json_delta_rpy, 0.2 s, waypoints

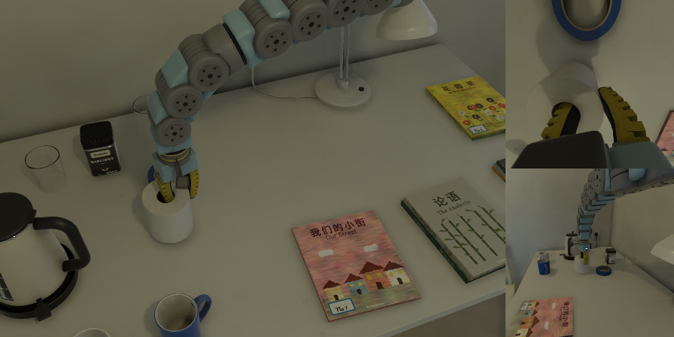R 745 -79 91, 0 0 -100, -98 18 0, 29. Base. Camera 1129 579 942, -47 -52 -71, -74 67 0

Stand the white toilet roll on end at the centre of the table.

{"arm": {"position": {"x": -0.7, "y": 0.7, "z": 17.0}, "grip": 0.25}, "base": {"forward": -0.1, "left": 0.0, "turn_left": 0.0}}
